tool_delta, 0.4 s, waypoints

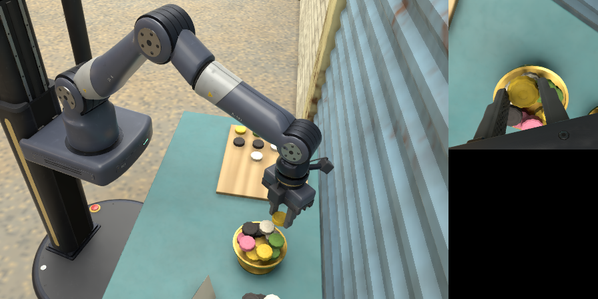R 166 671 549, 0 100 1, 61 0 -79, 36. Base. Camera 792, 3 65 75, 100 -5 0

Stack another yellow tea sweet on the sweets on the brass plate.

R452533499500500482497 B500500500
